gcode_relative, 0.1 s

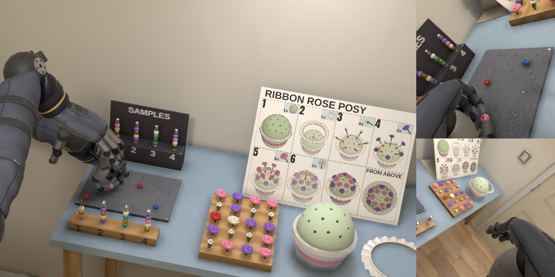R 502 -127 362, 0 0 -100, 100 0 0, 96, tips 15 -12 123, 21 106 124, 4 106 125, -13 107 122, -28 104 102. L 582 198 24, 0 0 -100, -84 -54 0, 2, tips 18 -33 106, 18 -58 108, 7 -43 70, -10 -40 62, -22 -40 56. Camera 459 -1225 1162, 21 81 -56, 98 -17 11

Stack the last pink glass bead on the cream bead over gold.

T2 G91 G1 X-7.9 Y-12.1 Z13.7 A0.0 B0.0 C-0.9 S0.4
